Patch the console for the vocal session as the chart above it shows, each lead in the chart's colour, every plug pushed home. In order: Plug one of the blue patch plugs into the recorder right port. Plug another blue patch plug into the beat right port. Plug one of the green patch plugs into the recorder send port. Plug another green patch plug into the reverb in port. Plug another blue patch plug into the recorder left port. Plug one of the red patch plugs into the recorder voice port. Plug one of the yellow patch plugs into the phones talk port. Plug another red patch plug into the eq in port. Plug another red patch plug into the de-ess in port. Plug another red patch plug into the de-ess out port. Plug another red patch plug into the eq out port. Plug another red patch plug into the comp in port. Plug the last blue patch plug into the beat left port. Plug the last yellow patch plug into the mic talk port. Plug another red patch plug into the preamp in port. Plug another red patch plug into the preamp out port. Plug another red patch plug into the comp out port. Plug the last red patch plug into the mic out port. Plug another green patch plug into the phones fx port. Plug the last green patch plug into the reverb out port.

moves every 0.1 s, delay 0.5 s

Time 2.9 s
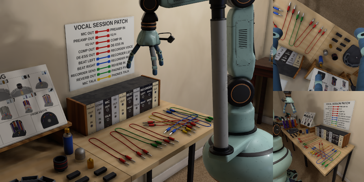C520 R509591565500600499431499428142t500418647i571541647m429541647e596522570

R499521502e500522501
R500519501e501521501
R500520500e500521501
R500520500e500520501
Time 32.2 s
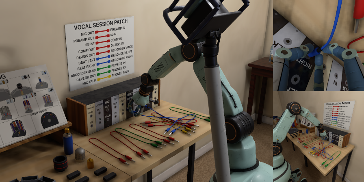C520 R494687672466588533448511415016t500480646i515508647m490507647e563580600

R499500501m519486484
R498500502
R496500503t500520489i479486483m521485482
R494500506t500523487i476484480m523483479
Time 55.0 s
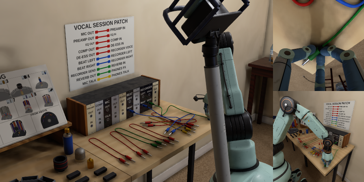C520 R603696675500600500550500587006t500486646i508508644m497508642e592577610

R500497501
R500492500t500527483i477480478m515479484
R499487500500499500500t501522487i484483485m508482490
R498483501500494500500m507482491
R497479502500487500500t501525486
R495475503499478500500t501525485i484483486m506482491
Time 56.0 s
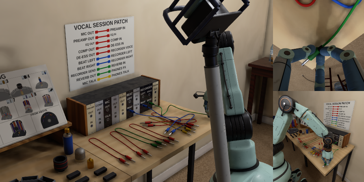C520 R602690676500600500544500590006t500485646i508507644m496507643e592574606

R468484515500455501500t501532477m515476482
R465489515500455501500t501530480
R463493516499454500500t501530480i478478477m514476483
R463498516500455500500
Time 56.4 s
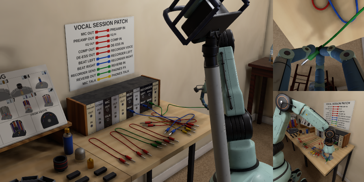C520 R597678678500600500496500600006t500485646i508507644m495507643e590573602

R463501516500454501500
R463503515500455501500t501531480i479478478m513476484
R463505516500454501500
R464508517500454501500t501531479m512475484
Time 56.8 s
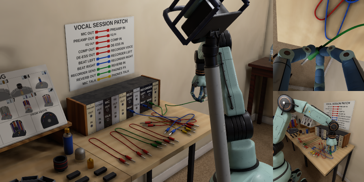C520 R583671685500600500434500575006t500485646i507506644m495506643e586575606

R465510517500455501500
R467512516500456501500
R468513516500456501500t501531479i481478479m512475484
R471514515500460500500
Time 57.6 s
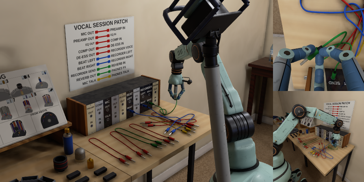C520 R552676699500600499414500449005t500485646i506506643m494506644e575590621

R492509507t501524486i492481489m503482493
R495506505t501524486
R497504503t501526484
Rt501529481i492482489
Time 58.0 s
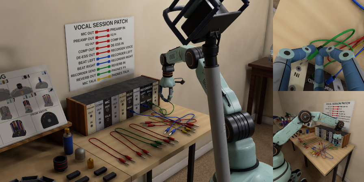C520 R541682705501600500446500416005t500485646i506506643m494505644e570599627

hold
Rt501528482
Rt501527483
R499500501
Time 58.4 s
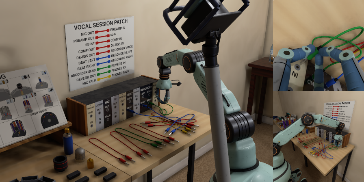C520 R538686708500600499450500413006t500484646i506505643m494505644e569603629

R498500502500499500500t501528482m504482492
R496500502501499500500
R495500503501499501500
R495500504
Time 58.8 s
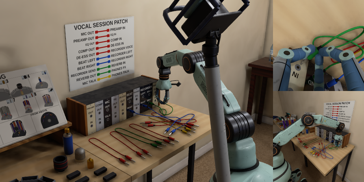C520 R538686708500600500450500414005t500484646i506506643m494505644e569603629

R496501504500499500500
R496501504
R496500504501500501500
R496499503503500503500
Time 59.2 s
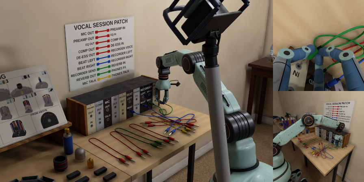C520 R536686709499600500451500413005t500484646i506506643m494505644e568604630

R497499502504500504500t501528483i492482490
hold
Rt501528482
Rt501529481m506482491
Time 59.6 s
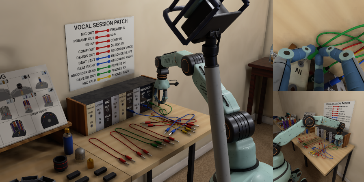C520 R535686711499600501451500413005t500484646i506506643m494505644e568606631

Rt501530480i492481489m507481490
R499500501501500501500t501525484
R497500502505500505500
R496500503508500509500t501526484i491480489m508480489
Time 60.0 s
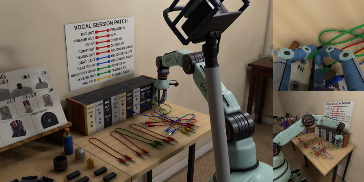C520 R534686711495600504451502413006t500485646i506506644m493505645e568604630

R496499503510499511500t501529481i488479486m510479487
R497499503509500509500t501519489i490490492m509490492
R497499502505500505500t500503499i499498499m501498499
R498500502t500497501i502501500m499501500
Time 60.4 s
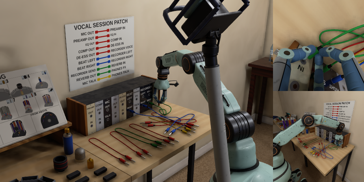C520 R533686712493599507451503413005t500485645i506506644m493505645e569602629

Rt500495501i503501500m497501500
hold
hold
R500501500502500502500
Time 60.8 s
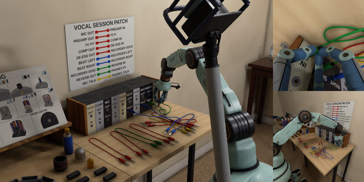C520 R532686713481597518451507413005t500486645i506507644m493506645e572595625

R501503499506501506500
R503504498509501510500
R503503498509500511500
R503503498508500508500i499498500
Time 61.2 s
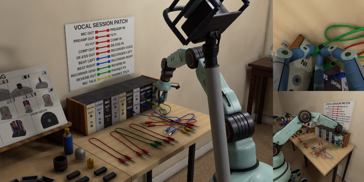C520 R532686713481596518451507413012t500482646i509508644m490507645e571596625

R502502499505501504500t500501500
hold
Ri500499499
Rt500499501i505500503m501499502
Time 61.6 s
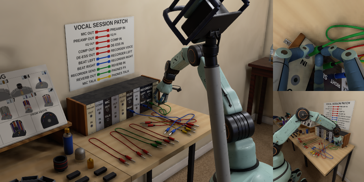C520 R532686713469591529449510414013t500481646i509509644m490507645e574590621

hold
Ri505500502m501498501
Rt500503499i498498499m502498499
Rt500513494i485491491m514491490
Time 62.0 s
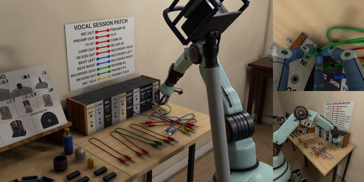C520 R533687713467588533448512415013t500481646i509508644m490507645e575589619

Rt500517491i480488487m519488486
R500500500t500516492m518488487
R499500500t500519490i483488487m518486486
R498500501t500521489i481487486m519485484
R497500502
R496500504t500523486i478485482m521483481
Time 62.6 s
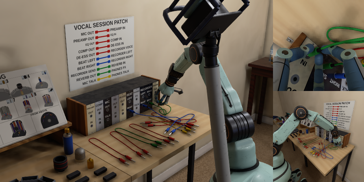C520 R533687713467588533448512415008t500482646i508506644m493506645e575589619

R493500507t500526485i475483479m524481478
R490499509t500528482i472481475m526479474
R489499510m525479475
R490500510t500527483i471482473m527481473
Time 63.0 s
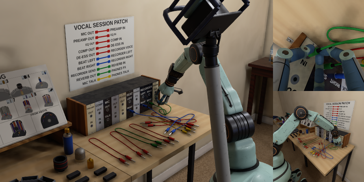C520 R533687713467588533448512415007t500483646i508506644m495506644e575589620

hold
R494499505
hold
hold
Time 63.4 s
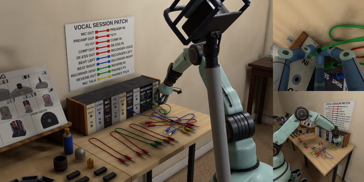C520 R531687715467589533448512416006t500484645i508506644m496506644e574591621

R498499502
R500499499t500520488i476485481m521484481
R500499499t500507497i491494495m508494495
R500499500500499500500t500499500i501501500m500501500
Rt500498500i502501500m499501500
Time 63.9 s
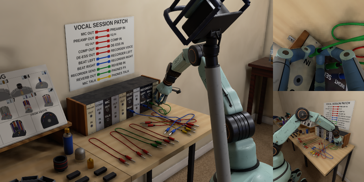C520 R530687715467589532448511416007t500484645i508507644m497507643e574591622

Ri502501500
hold
hold
Rm500500499
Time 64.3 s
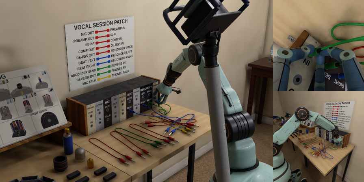C520 R530687715467588533448512415009t500482646i509507645m496507644e574591621

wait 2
R500499499499500500500
R501498499498500499500i500499499m500499500
R501496498497500497500
R502494497496500495500
R503491496495500494500t500503499i500499500
R503490495493501493500t500503500i502501501m494502501
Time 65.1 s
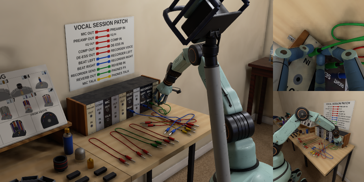C520 R530687715467589532448511415012t500481645i511508645m495508643e574591621

R503488492491506494500t500501501i504502502m492502502
R504488489490512495500t500498502i505502502m491502503
R504487486490518496500m494501502
R503487483489525497500i503501501m496500501
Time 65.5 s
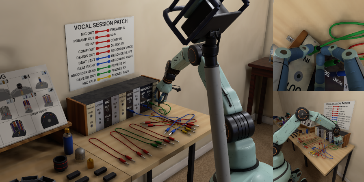C520 R531684714472592527449509415011t500481645i511508644m495508643e574591621

R503487479488534497500t500499500
R503488477488540497500m498500500
R503490475489544497500
R502492473490546496500
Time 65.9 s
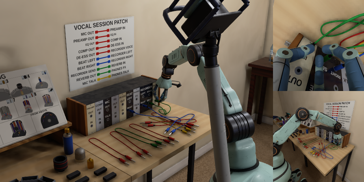C520 R533679709483597517436502424019t500482646i515509646m486510646e572591620

R501493471492548496500
R501495472495547497500
R501497471497548498500
R502498470498549499500
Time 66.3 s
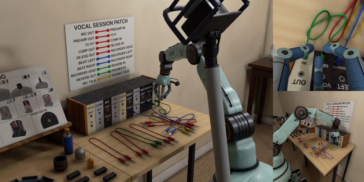C520 R535674698493600507404495471022t500481646i516510646m484509646e571588617

R502499470499548500500
R501500471500547500500
R501502471500548500500
R501503471499547500500
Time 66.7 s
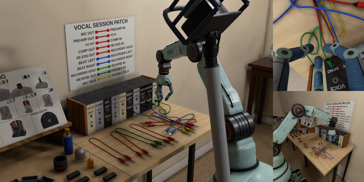C520 R535672686499600501409499541022t500481646i516510646m483510646e571583610

R501505471499548500500
R501506472500548500500
R501508472500548500500
R502510473500547500500
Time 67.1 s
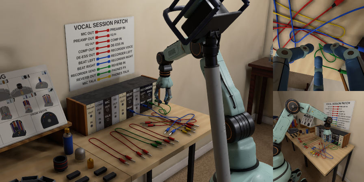C520 R536672673500600501459499591022t500481646i516510646m483510646e574576601

R502512474500547500500
R502513476499548500500
R502515479499548500500
R503516482500547500500
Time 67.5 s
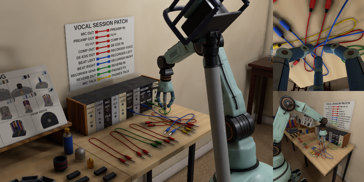C520 R536675660500600500530500595022t500481646i516510646m483510646e576572593

R503515486500544500500
R503514489500540500500
R503513492500533500500
R502511494500526500500
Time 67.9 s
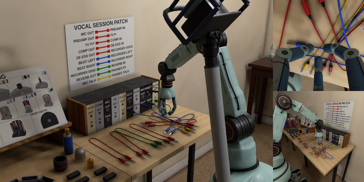C520 R537681650500600500586500551022t500481646i516510646m483510646e578570589

R502509496500518500500
R502508497500511500500
R501505499500505500500
R500503499
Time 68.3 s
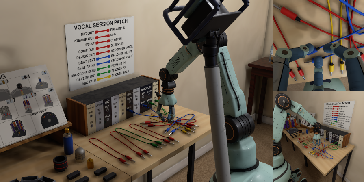C520 R539687644500600500600500494022t500481646i516510646m483510646e577570589

hold
hold
hold
R501504493500502500500
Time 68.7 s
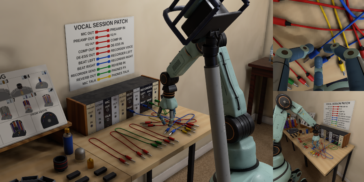C520 R539690643500600500597500475022t500481646i516510646m483510646e577570589

R502508486500503499500
R501510487
R499510493
R499509498
R500507499
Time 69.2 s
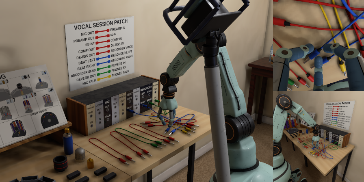C520 R539691643500600500597500475022t500481646i516510646m483510646e577570589

hold
hold
Rt500504500i496497500m504498500
R500502500500500500500
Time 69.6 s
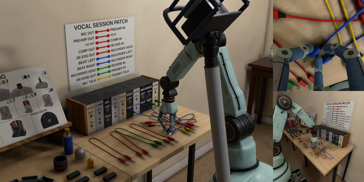C520 R539695638501600500596499473022t500481646i516510646m483510646e576571590

Rt500504500
R501502500t500501500i499499500m501499500
Rt500511495i486491492m514491492
Rt500522487i474484480m526484480
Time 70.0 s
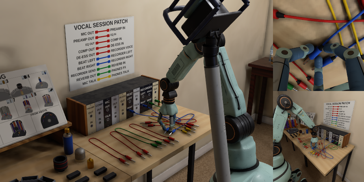C520 R539696638500600500596500473022t500481646i516510646m483510646e576571590

Rt500529481i467480471m532481472
Rt500529480i472481474m522483480
Ri474480476m518482483
Rm517481483
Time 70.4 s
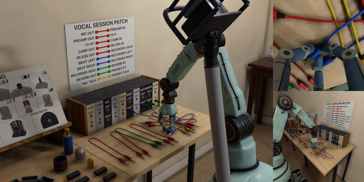C520 R539696638500600500596500473017t500483647i514509647m486509647e576571590

Rt500527483
Rt500527482i475479476m516480484
R500500499
R500499499
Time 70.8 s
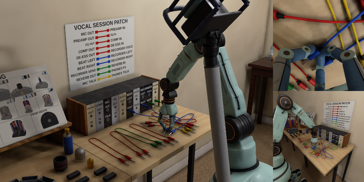C520 R539696638500600500596500473007t500485645i508508644m497507641e575571590

R500497500i478480479m512481487
R500495500t500523486i484483486m505484493
R500492501i485483487m504484494
R500491501500498500500
R500489501500493500500m504484494
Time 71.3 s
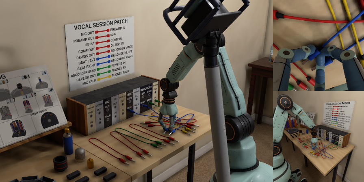C520 R539696638500600500596500473007t500484645i508507644m497507641e576571590

R499487501500488500500t501524485
R498485501500480500500
R498484502500473500500t501525485i486482487m503484494
R498482503499466500500t501527483i484481485m504483493
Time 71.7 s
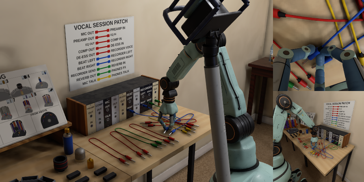C520 R539693638500600500596500473007t500484645i508507644m496506642e577570588

R497480505499460500500t501529480i481480482m507481490
R496479507500456500500t501532477i479478478m510479487
R496479509500455500500t501532477i478477477m511479486
R496481511499455500500t501529480
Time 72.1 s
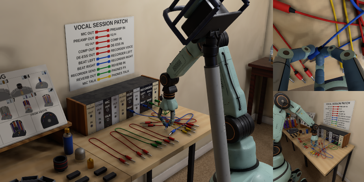C520 R539688639500600500600500497007t500484645i508507644m495506642e579568585

R495481513499453500500t501529480m510478487
R494483515500454500500
R494484516500454500500
R494486518499454500500t501530480i480478479m509479488
